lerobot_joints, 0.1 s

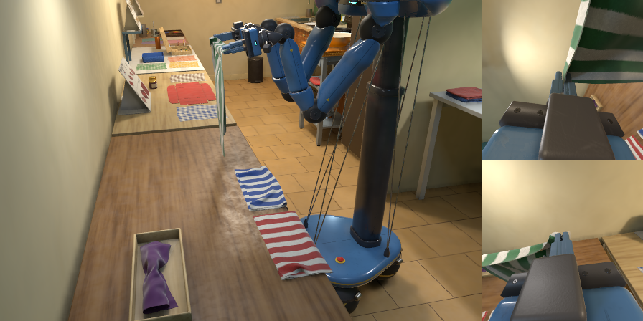R joints -18 25 137 -18 -81 5, 602 -117 1301, 99 0 -14, 0 -100 0, 2. L joints -18 27 137 -17 -86 -85, 604 116 1292, 98 0 -20, -20 0 -98, 6. Torso joints 688. Base. Camera 840 1585 1540, -17 -89 -42, -98 20 -2
{"right_j1.pos": -18.3, "right_j2.pos": 25.2, "right_j3.pos": 137.3, "right_j4.pos": -18.3, "right_j5.pos": -81.2, "right_j6.pos": 5.3, "right_grip.pos": 3, "left_j1.pos": -17.7, "left_j2.pos": 26.5, "left_j3.pos": 136.7, "left_j4.pos": -17.3, "left_j5.pos": -85.9, "left_j6.pos": -84.8, "left_grip.pos": 6, "t1.pos": 687.7, "forward.pos": 0.0, "left.pos": 0.0, "turn_left.pos": 0.0}

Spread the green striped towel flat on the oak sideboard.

{"right_j1.pos": -18.3, "right_j2.pos": 25.2, "right_j3.pos": 137.0, "right_j4.pos": -18.4, "right_j5.pos": -81.0, "right_j6.pos": 5.4, "right_grip.pos": 2, "left_j1.pos": -17.6, "left_j2.pos": 26.5, "left_j3.pos": 136.4, "left_j4.pos": -17.1, "left_j5.pos": -85.7, "left_j6.pos": -84.8, "left_grip.pos": 0, "t1.pos": 687.6, "forward.pos": -50.4, "left.pos": -20.9, "turn_left.pos": 0.0}
